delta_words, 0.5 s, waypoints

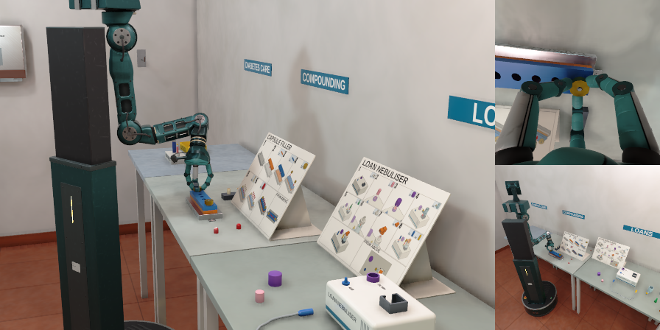R -185 593 2104, 0 100 0, 9 0 100, 23, tips 0 -17 150, 20 12 152, -16 9 151. Base. Camera 655, 0 23 97, 100 0 0

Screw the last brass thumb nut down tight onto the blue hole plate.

R left 3 up 2 away 4 ccw 21 open 9t500493501i505503500m494503500 B500500500
